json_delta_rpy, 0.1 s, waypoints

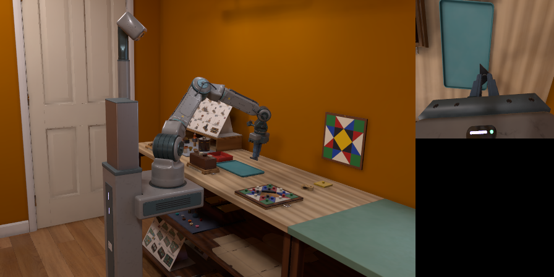R 613 75 87, -3 15 -99, 99 17 0, 11. Base. Camera -696 -1499 604, 53 82 -21, 85 -53 2

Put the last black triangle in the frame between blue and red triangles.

{"arm": {"position": {"x": -13.3, "y": -34.8, "z": 7.3}, "rotation": {"roll": -0.3, "pitch": 0.3, "yaw": -4.4}, "grip": 0.00}, "base": {"forward": 0.1, "left": 0.0, "turn_left": 0.0}}
